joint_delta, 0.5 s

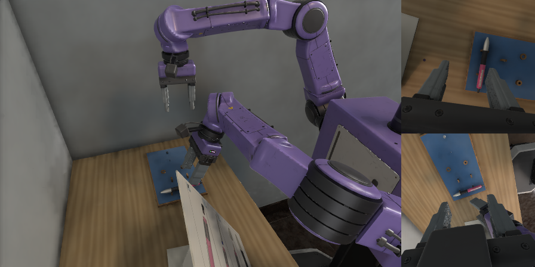R joints 159 3 6 76 26 -102 124, 533 -236 273, -1 0 -100, -100 -4 1, 60. L joints 112 -7 80 75 -58 -104 -54, 513 -121 117, 41 10 -91, 22 -98 -1, 60. Torso joints 590. Base. Camera 536 384 585, -9 -83 -55, -99 11 -1

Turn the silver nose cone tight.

done
